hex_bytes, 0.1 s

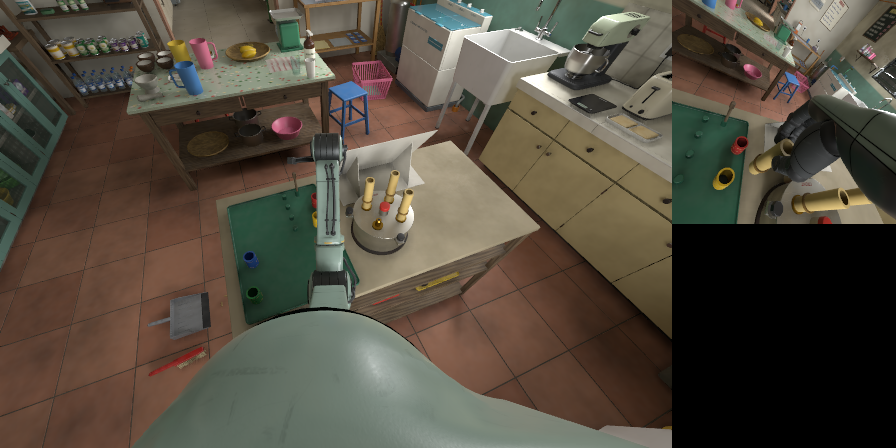R -34 605 649, 0 100 8, 5 -8 100, 21, tips 19 35 148, 31 73 150, 8 77 149, -13 52 68. Base. Head -9 54. Camera 1653, 0 81 59, 100 0 0

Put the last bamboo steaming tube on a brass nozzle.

6F07827AE81B7F5855F1D800800800800800800800800800800800800800800800800800
